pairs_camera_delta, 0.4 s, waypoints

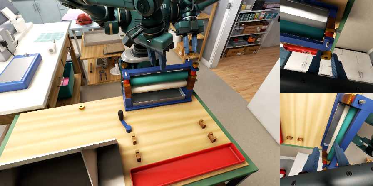R 65 -105 534, 20 62 76, -66 -49 57, 36. L 227 -189 666, 11 98 15, 98 -13 14, 25. Base. Camera 548, -1 -75 -66

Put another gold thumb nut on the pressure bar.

R: position x=+0 y=+0 z=+0 | L: position x=+0 y=+3 z=+2 rotation rx=-0.1 ry=+0.1 rz=+0.1 grip=-9 | base forward=+0 left=+0 turn_left=+0.0
